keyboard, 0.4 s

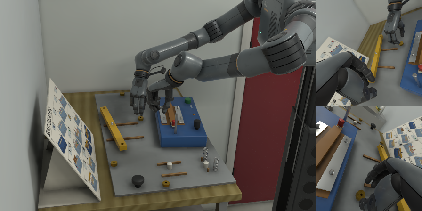R -49 778 1556, 0 100 0, -23 0 -97, 34, tips 17 22 123, 26 72 124, 6 72 125, -13 40 67. L 29 633 1281, 1 100 0, 84 -1 -55, 12, tips 16 -33 124, 25 -61 125, 6 -61 124, -13 -40 67. Base. Camera 840, 1 44 90, 100 -3 0

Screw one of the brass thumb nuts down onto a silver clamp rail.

R> f21 x5 thumb 0 1 0 index 0 -2 0 middle 0 -2 0 ring 0 0 -1
